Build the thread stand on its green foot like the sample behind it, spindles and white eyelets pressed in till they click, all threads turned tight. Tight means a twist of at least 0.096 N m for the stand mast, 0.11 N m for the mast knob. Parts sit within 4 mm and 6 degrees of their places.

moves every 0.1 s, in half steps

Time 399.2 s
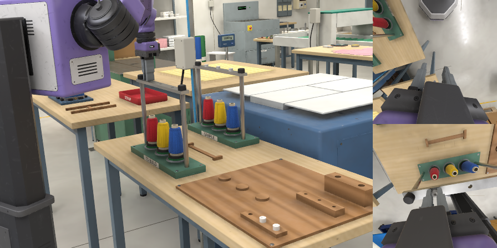C515 R462567672501600500548500412014e470468601 L380547689500600500400500501041e301510667

hold
hold
R502502499
hold
hold
R500504500
R500506500
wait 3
R500508500
R500510500
hold
hold
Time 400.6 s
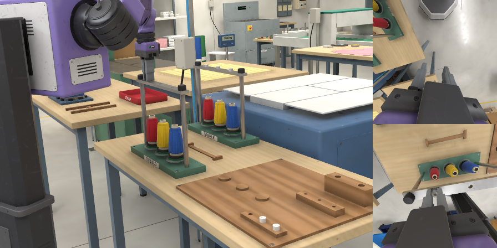C515 R462567672501600500548500412014e470468602 L380547689500600500400500501041e301510667

R502512499
R502514499 L501500502
hold
hold
hold
R500516500498500501500
R500518500
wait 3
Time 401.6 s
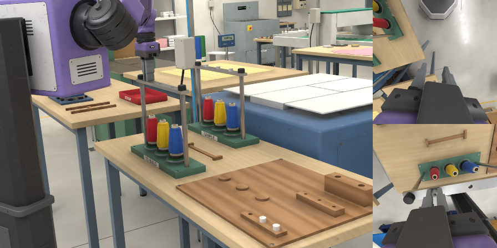C515 R462567672500600500548500412014e470469602 L380547689501600500400501501041e301510667

R500520500
R500522500
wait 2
R502518499
R502512499
R502508499
R500504500
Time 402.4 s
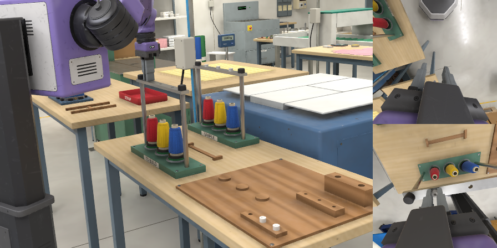C515 R462567672500600500548500412014e470468602 L380547689501600500400501501041e301510667

R500502500
R500500500
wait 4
R500498500
hold
hold
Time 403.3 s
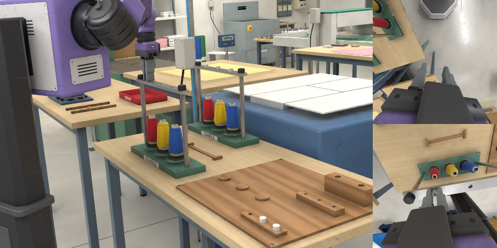C515 R462567673500600500548500412014e470468602 L380547689500600500400500501041e301510667

hold
hold
R502482496
R505462491
R518444468
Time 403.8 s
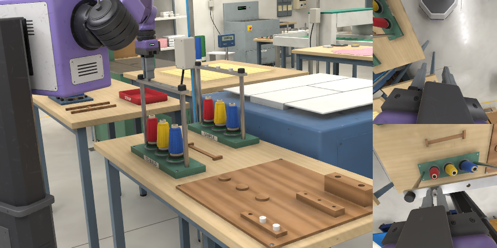C515 R462564672500600500548500412014e470467601 L380547690500600500400500501041e301510667

R532440441e526446437
R546450411e537438418
R555466396
R549490406
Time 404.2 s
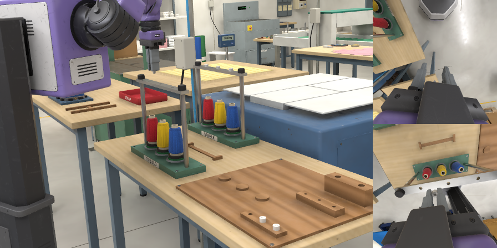C515 R469557660500600501548501412014e474459591 L380547689501600500400501501041e301510667

R537508426
R523516455
R511512478
hold
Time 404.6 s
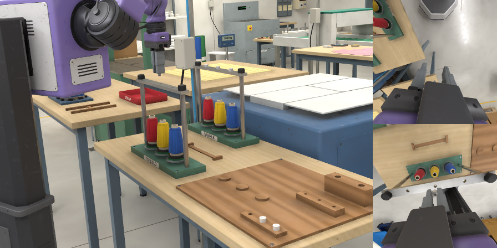C515 R472559653500600500548500412014e477456585 L380547689500600500400500501041e301510667

hold
hold
hold
hold
hold
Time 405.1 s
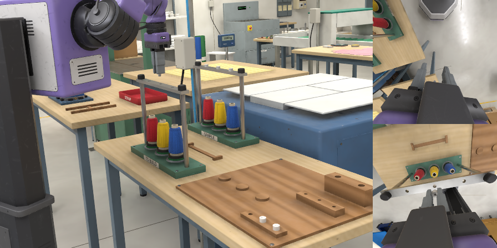C515 R473559653500600500548500412014e477456585 L380547689500600500400500501041e301510667

R500522500
R502540499
R500544497
R502534499
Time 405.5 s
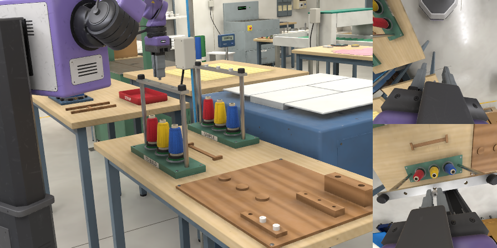C515 R473563653500600500548500412014e478457587 L380547689500600500400500501041e301510667

R500520500
R500512500
R499510498
R500510500
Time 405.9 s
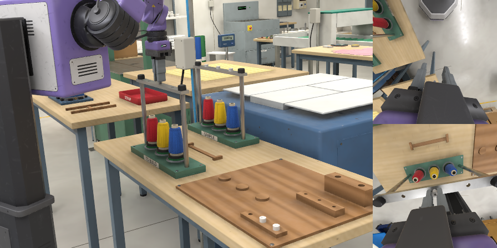C515 R473566653500600500548500412014e477458588 L380547689500600500400500501041e301510667

R500508500
hold
hold
hold
R500504500
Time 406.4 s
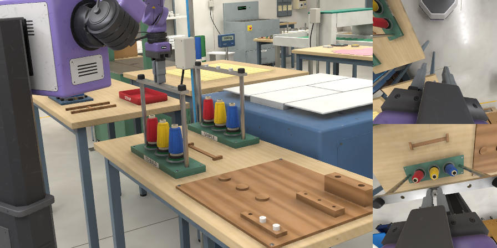C515 R473567653500600500548500412014e477458588 L380547689500600500400500501041e301510667

R500506500
R500508500
hold
hold
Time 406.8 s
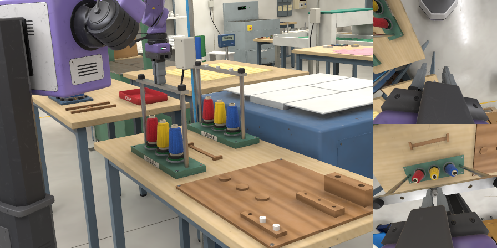C515 R473567653500600500548500412014e477459589 L380547689500600500400500501041e301510667

hold
R500510500
R500516500
R500520500
R500524500
R502526499
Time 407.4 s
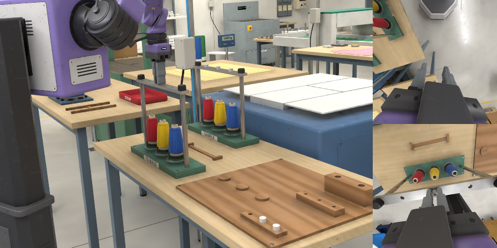C515 R473567653500600500548500412014e477459589 L380547689501600500400501501041e301510667

R502524499
R502518499
R502512499
R502508499
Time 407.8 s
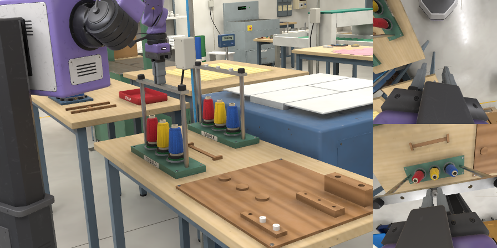C515 R473567653501600501548500412014e477459589 L379547689501600500400501501041e301510667

R500504500
hold
R500502500
hold
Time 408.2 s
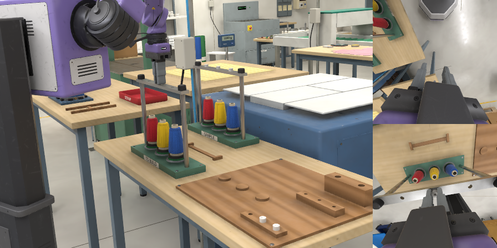C515 R473567653500600500548500412014e477459589 L380547689500600500400500501041e301510667

hold
hold
hold
R500500500
hold
R500498500
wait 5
R502498499
hold
hold
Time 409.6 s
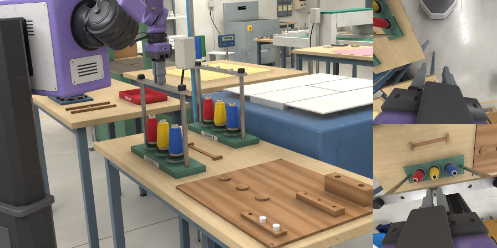C515 R473567653500600500548500412014e477458589 L380547689500600500400500501041e301510667

hold
hold
R503476497500502500500e507492484 L513510513498492494495
R512452493500504500500 L527520524497484487500
R535442477500510500500 L543532537495474478500
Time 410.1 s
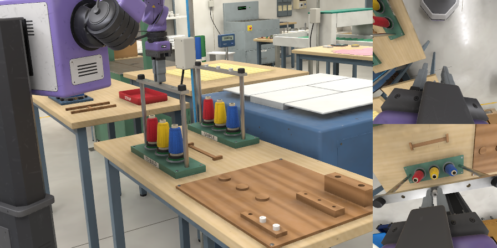C515 R473565653500600500548500412014e478458587 L381548691502600499400502498036e301510668

R564448458500514500500 L555538545494468471500
R592476436500516500500 L562542548493464467500
R609502419500516500500 L566544547492462465500
R615530407500514500500e556496439 L567546544491460464500
